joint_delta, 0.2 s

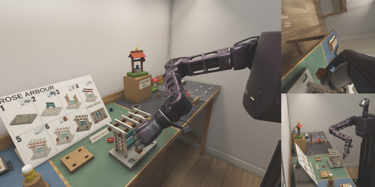R joints 76 13 -105 116 19 -70 36, 434 117 114, 55 -17 -82, 30 95 1, 7, tips 13 26 104, 13 53 105, 5 38 53, -8 34 48, -17 32 45. Torso joints 742. Base. Camera 285 479 471, 33 -86 -38, -94 -35 -3

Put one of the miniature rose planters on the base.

R462507482413460580489493t502517494i503483494m500500500r500500500l500501500 B500500500
